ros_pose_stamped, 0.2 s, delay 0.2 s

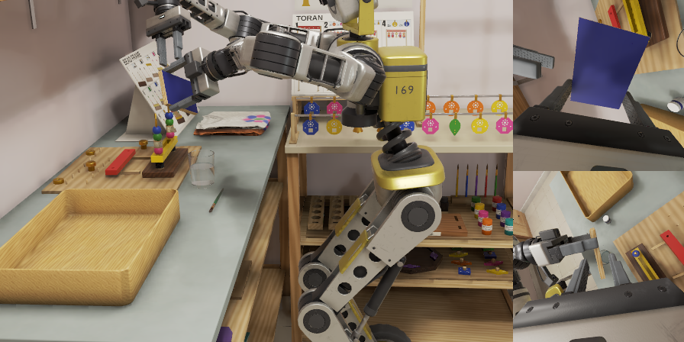R 510 32 322, -10 57 -81, 88 -33 -34, 37. L 499 107 258, 85 -30 -43, -21 55 -81, 89. Base. Camera 174 1798 591, 7 -95 -31, -100 -6 -4
right_pose: {position: {x: 0.5104, y: 0.0323, z: 0.3220}, orientation: {x: -0.808, y: -0.504, z: -0.115, w: 0.283}}
right_gripper: {position: 0.0371}
left_pose: {position: {x: 0.4992, y: 0.1068, z: 0.2578}, orientation: {x: -0.316, y: 0.784, z: -0.353, w: 0.402}}
left_gripper: {position: 0.0888}
base: {forward: 0.0000, left: 0.0000, turn_left: 0.000}

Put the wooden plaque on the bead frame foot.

right_pose: {position: {x: 0.5104, y: 0.0321, z: 0.3217}, orientation: {x: -0.808, y: -0.504, z: -0.115, w: 0.283}}
left_pose: {position: {x: 0.5111, y: 0.1111, z: 0.2693}, orientation: {x: -0.278, y: 0.771, z: -0.370, w: 0.438}}
left_gripper: {position: 0.0790}
